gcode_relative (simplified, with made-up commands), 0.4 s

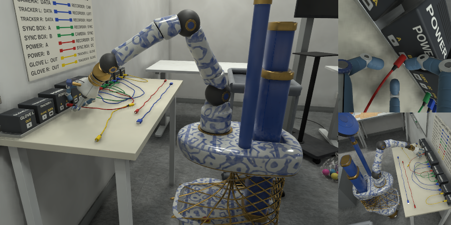R 643 197 832, 70 -4 -71, 30 -89 34, 40, tips 0 -28 133, 24 14 133, -24 14 133. Base. Camera 74 1070 1156, 18 -92 -35, -98 -19 1

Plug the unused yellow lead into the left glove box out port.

G91 G1 X-27.6 Y2.3 Z28.7 A0.1 B0.2 C4.7 S39.9
